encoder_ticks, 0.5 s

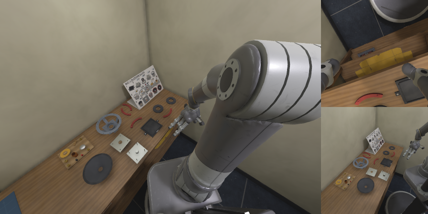R joints 48 3 27 138 -15 46 -135, 374 -123 214, 0 -1 -100, -25 97 -1, 101, tips 0 -69 176, 30 121 160, 0 56 178, -30 121 160. Torso joints 818. Base. Camera 16 141 864, 64 -13 -75, -20 -98 0
2593,2080,2359,3618,1879,2571,515,101,0,-69,176,30,121,160,0,56,178,-30,121,160,818,0,0,2048

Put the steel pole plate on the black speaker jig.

2454,2074,2460,3700,1904,2482,686,63,0,-51,176,30,125,156,0,33,178,-30,125,156,818,0,0,2048
